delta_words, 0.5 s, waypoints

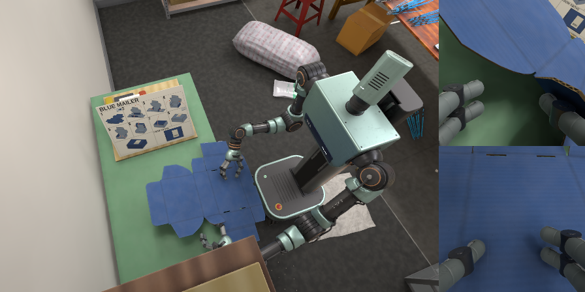R 84 1257 420, -10 63 -77, -88 -42 -23, 55, tips 0 -36 145, 12 36 146, -12 37 146. L -26 1211 145, -60 46 65, 58 -31 75, 56, tips 0 37 146, 12 -36 146, -12 -36 146. Base. Camera 2038, 2 90 43, 100 -2 0

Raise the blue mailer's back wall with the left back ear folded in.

R left 1 down 9 tipaway 1 tipright 2 open 3t500496501i500500500m500499502 L right 5 down 22 away 66 tipaway 20 ccw 10 tipright 17 open 2t500502499i500499500m500499500 B500500500
